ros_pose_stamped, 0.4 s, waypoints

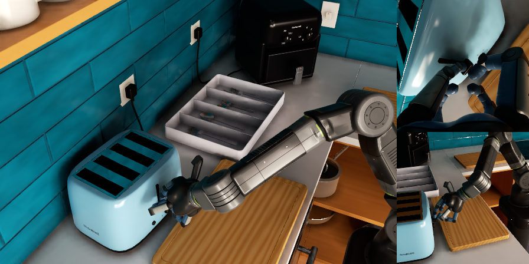R 618 213 113, 74 -20 -64, -58 29 -76, 7, tips 0 0 147, 23 0 109, 0 23 108, -23 0 108. Camera 199 868 929, 35 -71 -61, -90 -44 0
pose: {position: {x: 0.6175, y: 0.2129, z: 0.1129}, orientation: {x: -0.505, y: 0.752, z: -0.319, w: 0.277}}
gripper: {position: 0.0075}
thumb: {thumb_x: 0.0000, thumb_y: -0.0003, thumb_z: 0.1468}
index: {index_x: 0.0231, index_y: 0.0000, index_z: 0.1088}
middle: {middle_x: 0.0000, middle_y: 0.0231, middle_z: 0.1082}
ring: {ring_x: -0.0232, ring_y: -0.0001, ring_z: 0.1081}

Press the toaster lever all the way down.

pose: {position: {x: 0.6175, y: 0.2132, z: 0.0953}, orientation: {x: -0.506, y: 0.753, z: -0.318, w: 0.277}}
gripper: {position: 0.0068}
thumb: {thumb_x: 0.0000, thumb_y: -0.0004, thumb_z: 0.1467}
index: {index_x: 0.0232, index_y: -0.0001, index_z: 0.1087}
middle: {middle_x: 0.0000, middle_y: 0.0232, middle_z: 0.1081}
ring: {ring_x: -0.0232, ring_y: 0.0000, ring_z: 0.1083}
